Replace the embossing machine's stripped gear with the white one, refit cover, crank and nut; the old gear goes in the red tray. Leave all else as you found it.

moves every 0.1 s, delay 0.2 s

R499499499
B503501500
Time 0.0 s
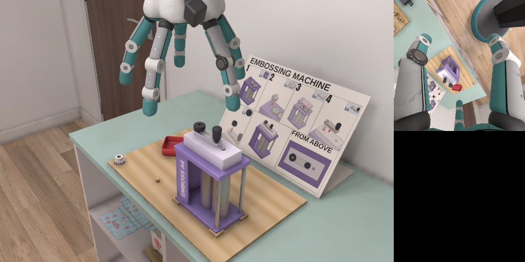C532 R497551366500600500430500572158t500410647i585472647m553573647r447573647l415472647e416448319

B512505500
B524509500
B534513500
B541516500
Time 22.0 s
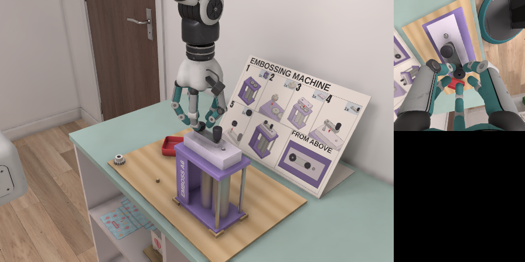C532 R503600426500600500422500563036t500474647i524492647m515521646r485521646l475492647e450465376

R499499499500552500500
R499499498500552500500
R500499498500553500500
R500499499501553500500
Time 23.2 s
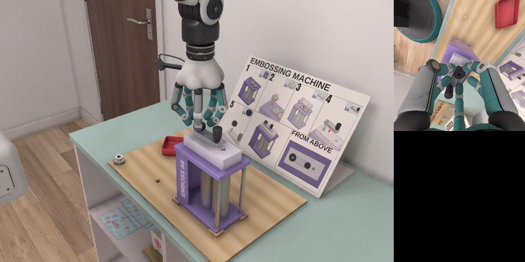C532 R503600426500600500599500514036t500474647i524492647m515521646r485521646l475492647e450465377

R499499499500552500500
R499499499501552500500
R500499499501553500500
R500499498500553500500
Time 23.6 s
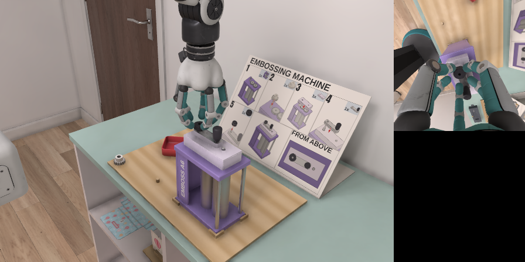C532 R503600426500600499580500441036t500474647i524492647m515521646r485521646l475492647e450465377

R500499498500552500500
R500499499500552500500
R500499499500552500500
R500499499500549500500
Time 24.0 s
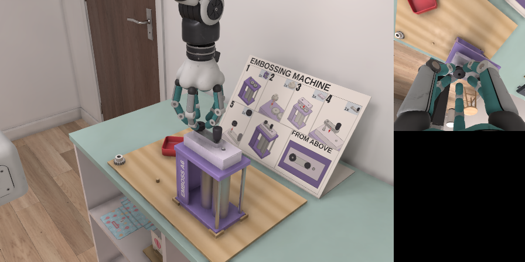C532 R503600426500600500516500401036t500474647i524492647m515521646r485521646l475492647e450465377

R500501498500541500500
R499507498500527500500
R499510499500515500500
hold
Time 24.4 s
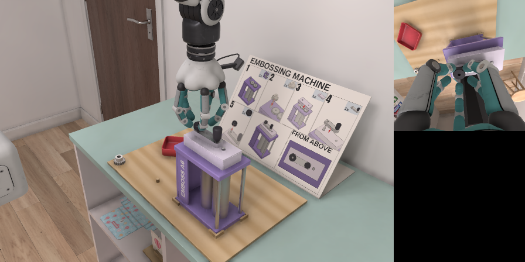C532 R503601426500600500453500412036t500474647i524492647m515521646r485521646l475492647e450465377

hold
hold
R500499498
Rt500503500i497501500m499498500r501498500l504501499
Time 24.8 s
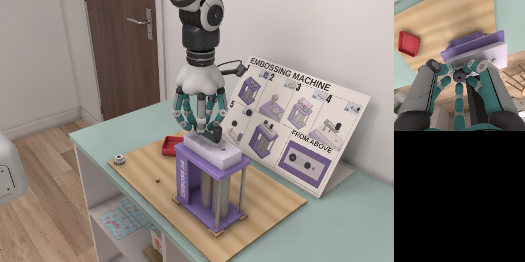C532 R503603426499600500446500416036t500474647i524492647m515521646r485521646l475492647e452467378

Rt500505500i495502500m497495500r503496500l506502499
Rt500505500i495502500m496495500r505493500
R500499499500499499500t500505500i495502500r503497500l504502500
R500499499500498499500t500505500i495502500m497496500r503496500l504501500
R500499498501496500500t500502499i497501498m499498499r502498499l502501499
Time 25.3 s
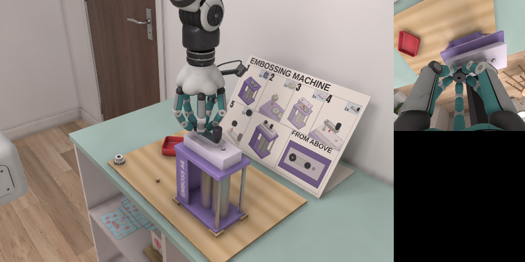C532 R503603426500600500446500416028t500478647i521493647m513518647r487518646l479493646e452467378

R500500498500490500500t500505497i491502495m495493496r505492496l508502496
R500500498500481500500t500507495i489503493m493490493r507490493l511503494
R500499499500470500500m495491494r507491494l510504494
R500499499500458500500i490503495m495492495r507492495
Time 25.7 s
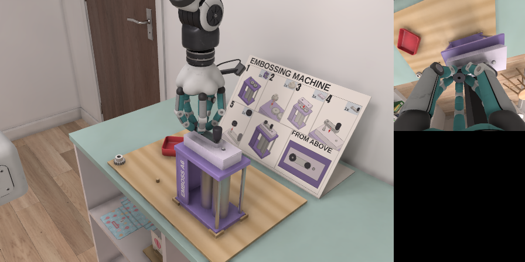C532 R503603426500600500452500412024t500480647i519494647m511516647r488516647l480493647e451466378

R500499499500450500500i490503495r507492495
R500498499500447500500t500508496i488504494m494490494r508491494l511505494
R500498498500446500500t500510495i486504492m493488492r509489492l513506492
R500499498500446500500m493488493
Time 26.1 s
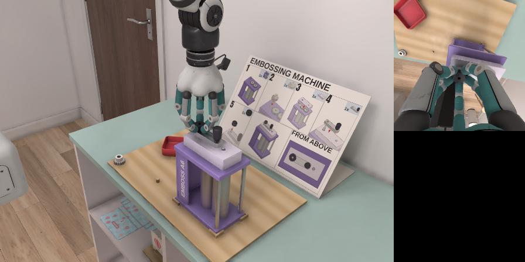C532 R503603426500600500507500400022t500481646i518494646m511516646r488515646l481493646e451467378

R500498498500446500500
R500498498500446500500l513505493
R500498499500446500500
R500498498500446500500
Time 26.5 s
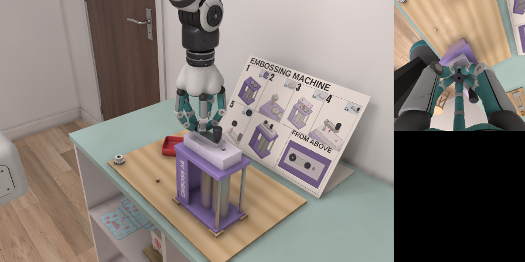C532 R503603426500600500576500435022t500481646i518494646m511515646r489515646l481494645e451466378

R500498498500446500500
R500498498500447500500
R500498498500447500500
R500498498499446500500
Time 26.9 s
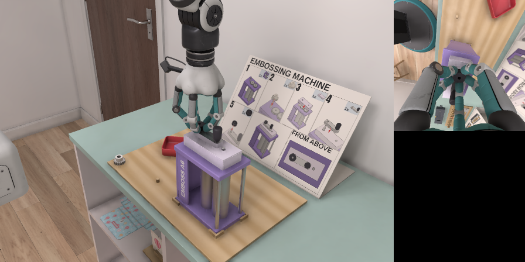C532 R503603426500600500600500509022t500481646i518494646m511515646r489515646l481494645e451466378

R500498498499446500500
R500498498500446500500
R500498498500446500500
R500498498500446500500i486505492r507488492
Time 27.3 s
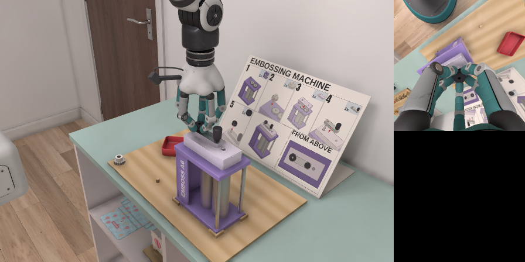C532 R503603426500600500564500577022t500481646i518494646m511515646r489515646l482494645e451467378

R500498499500446500500
R500498498500446500500
R500498498500446500500
R500498499500447500500
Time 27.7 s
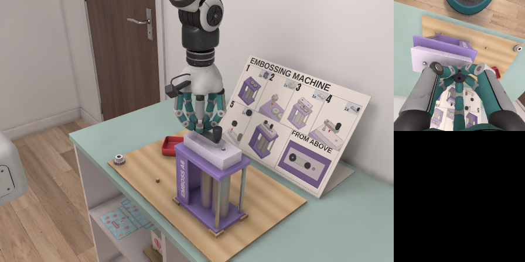C532 R503603426500600500490500600022t500481646i518494646m511516646r489515646l481494645e451466378

R500498499500447500500
R500498499500446499500
R500498499500448499500
R500498498500457500500
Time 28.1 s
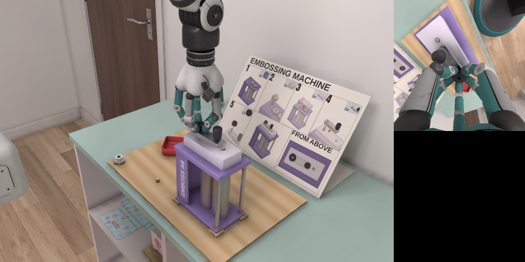C532 R503603426500600500423500564022t500481646i518494646m511516646r488515646l481494646e452467378

R500498498500468500500
R500498499500482500500
hold
hold
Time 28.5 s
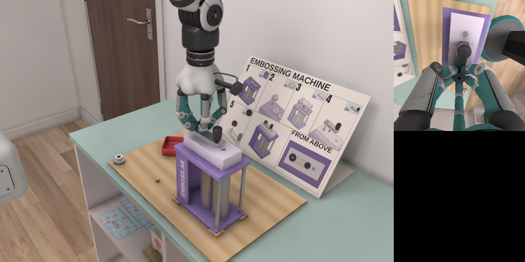C532 R503603426500600500400500505022t500481646i518494646m511516646r488515646l481494646e451466378

hold
hold
Ri487505493m494487493r509488493l513506493
hold
R500497499
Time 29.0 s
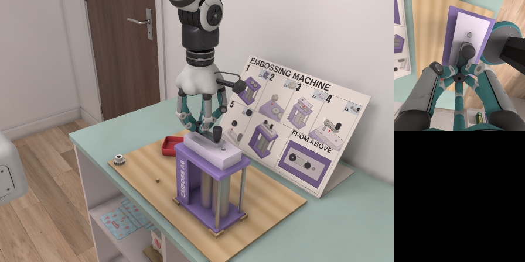C532 R503603426500600500400500500022t500481646i518494646m511516646r488515646l481494646e451466378

Rt500507496i489504494m494489494r507490494l511505494
Rt500506497i491503495m496491495r506492495l508504495
hold
Rt500504498i493502497m497493497r504494497l506503497
Rt500501499i498501499m499498499r501498499l502501499
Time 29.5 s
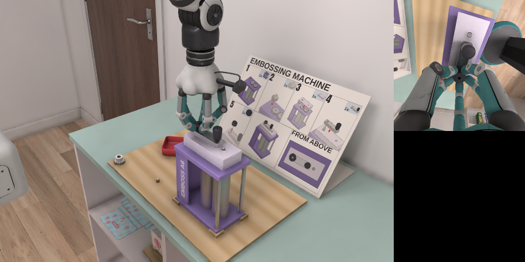C532 R503603426500600500400500500022t500481646i518494646m511516646r489516646l481494646e451466378

Rt500500499i500501500m500501500r499500500l500500501
Rt500499500i501500500l499500500
Rr499500500
Rt500499500i501500499m500500499r500501499l499500499
Rt500497500i503499499m502502499r498503499l497499499
Rt500497500m503503500l497499500
R500498498500502500500m502503500l498499500
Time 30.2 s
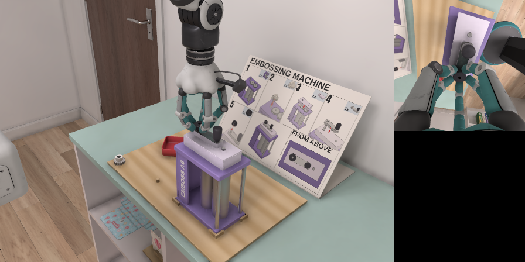C532 R503603426500600500400500500027t500479646i521494647m512517647r487517647l480494646e451466378

R499494498500506500500t500498500i502499500
R499490498501513500500r499501501l499499501
R500492499501526500500i501499501l498499501
R500497499500539500500t500499501
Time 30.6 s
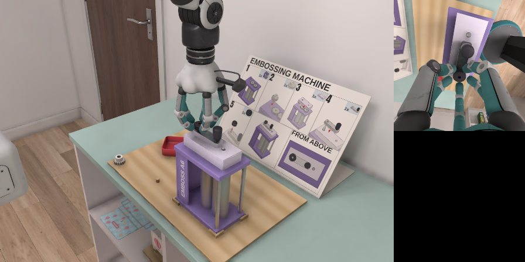C532 R503602426500600500400500504033t500476646i523493646m515520646r486520646l477493646e451466377

R500500499500547500500
R500500499500551500500
R500499498500552500500
R499499498500553500500
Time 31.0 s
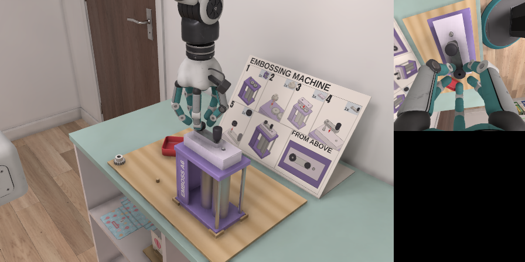C532 R503600426501600500415501552035t500474647i524492647m515521646r485521647l476492647e450465377

R499499498500553500500
R500499499501552500500
R500499499501552500500
R500499499500553500500
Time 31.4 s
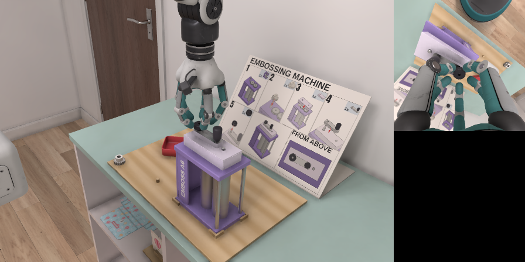C532 R503600426500600499476501597035t500474647i524492647m515521646r485521647l475492647e450465377

R500499498500553501500
R500499499500552500500
R500499499500552500500
R500499499501552500500
